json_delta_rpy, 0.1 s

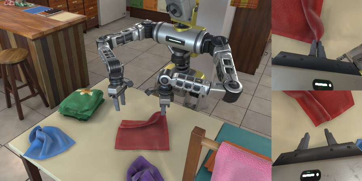R 517 -66 938, 6 19 -98, 97 21 10, 52. L 395 112 902, 0 0 -100, -84 -55 0, 5. Base. Camera 1223 538 1659, -67 -48 -56, -59 81 1

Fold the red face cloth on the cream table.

{"right": {"position": {"x": 1.0, "y": 5.1, "z": -6.4}, "rotation": {"roll": -1.5, "pitch": -0.2, "yaw": 3.4}}}
